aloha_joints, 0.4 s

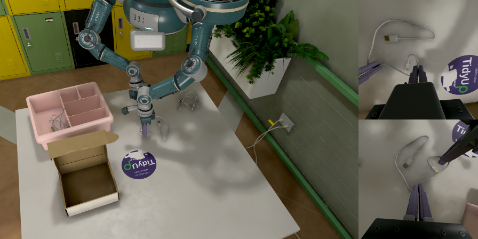R joints 44 14 -108 96 -158 57 39, 212 45 778, 20 32 -93, 91 -41 6, 3. L joints 62 20 -111 76 -112 56 17, 310 100 776, 0 0 -100, 78 63 0, 3. Torso joints 633. Camera 1058 471 1762, -66 -19 -72, -38 92 10
[1.080, 0.345, -1.932, 1.323, -1.959, 0.982, 0.289, 0.04, 0.761, 0.242, -1.881, 1.676, -2.754, 0.988, 0.685, 0.03, 0.633]

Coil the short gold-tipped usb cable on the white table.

[0.998, 0.371, -1.813, 1.375, -2.067, 1.065, 1.221, 0.00, 0.761, 0.242, -1.882, 1.676, -2.753, 0.987, 0.684, 0.00, 0.633]
